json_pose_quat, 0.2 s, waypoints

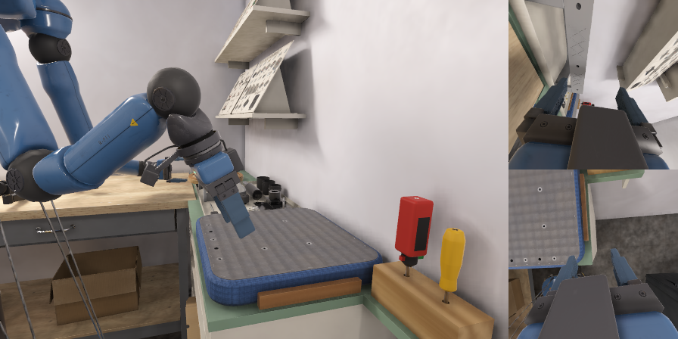R 548 -458 200, 42 4 -91, 10 -99 0, 64. L 494 479 127, 91 -40 1, -1 -1 100, 93. Base. Camera 448 -910 368, 27 95 -17, 96 -27 1
{"right": {"position": [0.548, -0.458, 0.200], "rotation": [0.011, -0.975, -0.051, -0.217], "gripper": 0.064}, "left": {"position": [0.494, 0.479, 0.127], "rotation": [0.593, 0.592, 0.381, 0.391], "gripper": 0.093}, "base": [0.000, 0.000, 0.000]}

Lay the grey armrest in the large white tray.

{"right": {"position": [0.549, -0.459, 0.200]}, "left": {"position": [0.485, 0.472, 0.159], "rotation": [0.596, 0.591, 0.379, 0.391], "gripper": 0.094}}
